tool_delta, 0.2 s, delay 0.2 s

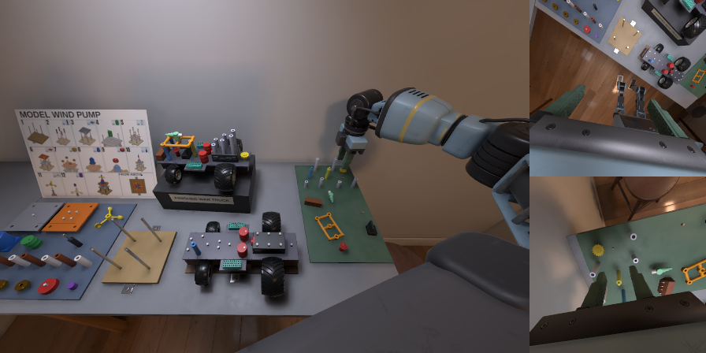R 280 437 515, 0 100 -1, 1 -1 -100, 41. L -298 72 81, 0 100 0, 94 0 34, 110. Base. Head -20 45. Camera 536, 0 71 71, 100 0 0

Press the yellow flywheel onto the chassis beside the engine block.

R531464540501500500500 L500500500
